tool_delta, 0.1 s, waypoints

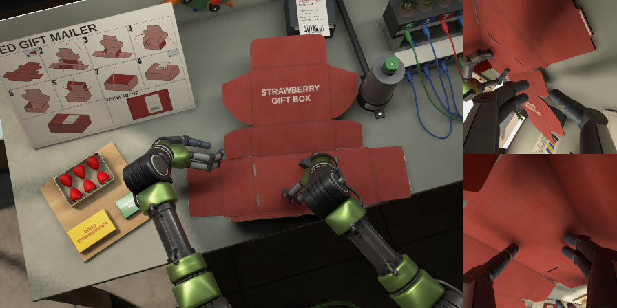R 159 1346 354, -29 95 12, -48 -4 -88, 70, tips 0 -43 146, 12 45 147, -12 42 146. L -51 1308 415, 75 61 25, -58 45 67, 33, tips 0 25 145, 12 -25 146, -12 -25 146. Base. Camera 2168, 0 95 30, 100 0 0

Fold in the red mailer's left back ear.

R505500509499500501503t500496500i500497501m500500500 L500501500500500500509t500504501i500495501m500496501 B500500500
